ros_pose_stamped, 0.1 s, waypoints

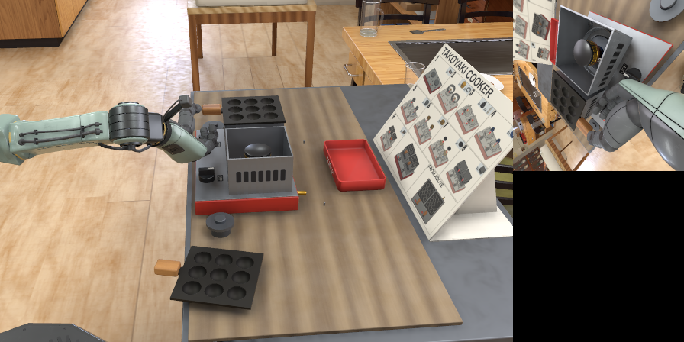R 537 -54 144, 65 76 1, 32 -25 -91, 37, tips 19 28 148, 31 84 150, 8 84 150, -14 48 80. Camera 95 -1100 719, 41 74 -53, 87 -49 0
pose: {position: {x: 0.5366, y: -0.0538, z: 0.1441}, orientation: {x: -0.695, y: 0.098, z: -0.379, w: 0.603}}
gripper: {position: 0.0369}
thumb: {thumb_x: 0.0194, thumb_y: 0.0281, thumb_z: 0.1483}
index: {index_x: 0.0305, index_y: 0.0840, index_z: 0.1501}
middle: {middle_x: 0.0077, middle_y: 0.0841, middle_z: 0.1497}
ring: {ring_x: -0.0135, ring_y: 0.0484, ring_z: 0.0798}

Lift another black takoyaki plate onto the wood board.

pose: {position: {x: 0.5453, y: -0.0440, z: 0.1441}, orientation: {x: -0.696, y: 0.099, z: -0.379, w: 0.602}}
gripper: {position: 0.0371}
thumb: {thumb_x: 0.0190, thumb_y: 0.0277, thumb_z: 0.1485}
ring: {ring_x: -0.0135, ring_y: 0.0483, ring_z: 0.0794}
